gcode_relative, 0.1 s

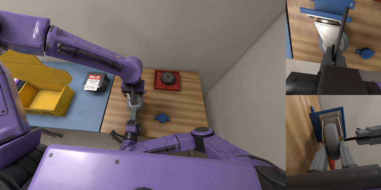R 351 73 67, 100 0 0, 0 0 100, 31. L 394 73 144, 3 1 -100, -1 -100 -1, 12. Base. Head 5 60. Camera 116 6 658, 49 4 -87, 9 -100 0

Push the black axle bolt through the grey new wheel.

T1 G91 G1 X0.0 Y0.0 Z0.0 A0.0 B0.0 C0.0 S0.7
T2 G91 G1 X-0.3 Y0.2 Z-8.1 A0.0 B0.0 C0.0 S0.0
